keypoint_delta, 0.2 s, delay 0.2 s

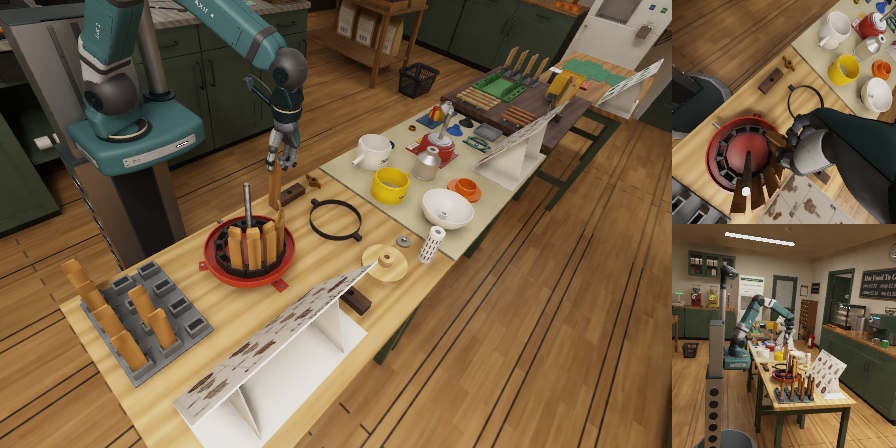R -92 508 660, -41 80 -45, 53 60 60, 0, tips 18 54 117, 23 62 91, 5 63 94. Base. Camera 1585, 10 71 70, 99 -13 0

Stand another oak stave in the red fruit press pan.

R499566500499498498504503503t501503499i500500501m500500500
